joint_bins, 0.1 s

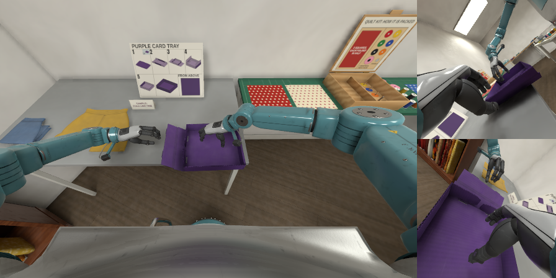R joints 76 26 -99 84 82 -33 -13, 483 -18 64, 0 3 -100, 34 94 3, 85, tips 15 -3 125, 21 97 126, 4 97 126. L joints 59 50 -92 58 2 67 53, 479 241 88, 16 -67 -72, -16 70 -69, 36, tips 15 -21 125, 21 -72 125, 4 -72 125. Torso joints 355. Base. Head 0 55. Camera 124 0 600, 57 0 -82, 0 -100 0

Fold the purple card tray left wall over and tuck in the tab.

124 129 131 122 138 126 107 226 128 128 128 128 128 128 128 128 128 128 128 128 128 128 128 128 97 128 128 128 128 128 128 128 128 128 128 128 128 128 128 128
